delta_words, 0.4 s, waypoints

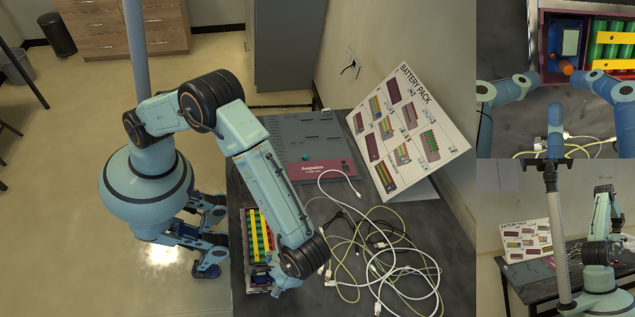R 72 809 263, -13 98 16, 40 -10 91, 35, tips 0 -26 147, 22 12 147, -22 13 146. Base. Camera 880, -4 77 64, 100 5 0

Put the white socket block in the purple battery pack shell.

R right 29 up 30 away 76 tipaway 0 close 10t500503500i496498499m503498500 B500500500
